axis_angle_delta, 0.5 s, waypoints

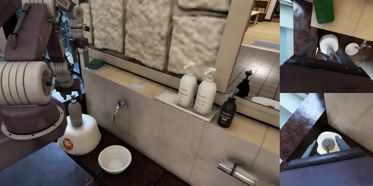R 375 163 315, 35 38 -86, 74 -67 0, 70. L 489 223 461, 0 0 -100, 0 -100 0, 93. Camera -85 -644 851, 69 53 -50, 63 -78 4

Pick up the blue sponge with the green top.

right position: 0.2 -4.0 9.9; rotation: -0.67 0.63 -0.39 8.8
left position: 0.0 0.0 0.0; rotation: 0.71 0.71 0.00 0.1; gripper: 9.0
